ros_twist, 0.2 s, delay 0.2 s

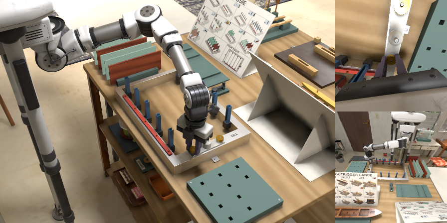R 534 -465 67, 0 0 -100, 37 -93 0, 23. Base. Camera 12 -1184 992, 38 65 -65, 86 -51 0

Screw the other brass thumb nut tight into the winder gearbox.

twist: {linear: {x: 0.000, y: 0.000, z: 0.000}, angular: {x: 0.00, y: 0.00, z: -2.01}}
gripper: {position: 0.000}
cmd_vel: {linear: {x: 0.000, y: 0.000}, angular: {z: 0.00}}
